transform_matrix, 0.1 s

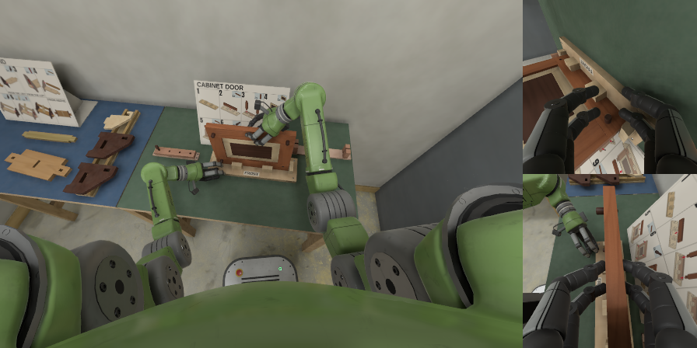R 565 -11 242, 16 64 -75, 97 -23 1, 16, tips 19 -10 144, 18 21 148, -18 21 148, -18 -11 143. L 530 147 51, 30 -77 -57, 11 62 -78, 32, tips 19 24 146, 18 -24 147, -18 -22 147, -18 22 147. Base. Head -5 62. Camera 98 -5 815, 47 -4 -88, -8 -100 0
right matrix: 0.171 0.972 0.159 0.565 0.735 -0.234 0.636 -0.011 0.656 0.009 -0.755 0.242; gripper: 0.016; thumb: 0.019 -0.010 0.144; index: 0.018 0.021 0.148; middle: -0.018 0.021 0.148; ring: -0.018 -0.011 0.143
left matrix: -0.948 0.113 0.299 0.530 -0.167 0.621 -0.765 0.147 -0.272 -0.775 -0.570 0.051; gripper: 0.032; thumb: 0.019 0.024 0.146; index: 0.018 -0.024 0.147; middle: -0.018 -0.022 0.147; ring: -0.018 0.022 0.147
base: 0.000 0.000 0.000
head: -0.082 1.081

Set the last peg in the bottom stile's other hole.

right matrix: 0.174 0.973 0.150 0.564 0.737 -0.230 0.635 -0.011 0.653 0.000 -0.757 0.238; gripper: 0.000; thumb: 0.019 0.012 0.130; index: 0.017 -0.015 0.131; middle: -0.019 -0.014 0.131; ring: -0.018 0.019 0.124
left matrix: -0.945 0.044 0.324 0.523 -0.238 0.587 -0.774 0.159 -0.224 -0.809 -0.544 0.055; index: 0.018 -0.023 0.146; middle: -0.018 -0.023 0.147; ring: -0.018 0.023 0.147
